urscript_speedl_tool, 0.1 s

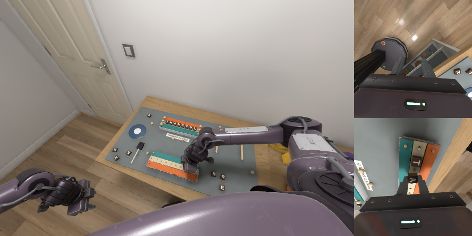R 45 688 234, -21 98 7, -3 6 -100, 25. L -383 667 71, -1 100 -1, -35 1 94, 47. Base. Head -14 50. Camera 1576, 0 77 64, 100 0 0

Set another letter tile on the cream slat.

speedl(in_tool([-0.052, -0.002, 0.045, 0.05, -0.12, 0.71]), a=5) # right
rq_move(255) # right
speedl(in_tool([0.000, 0.000, 0.000, 0.00, 0.00, 0.00]), a=5) # left
rq_move(146) # left
set_base([0.000, 0.000, 0.00])
set_head([0.00, 0.00])
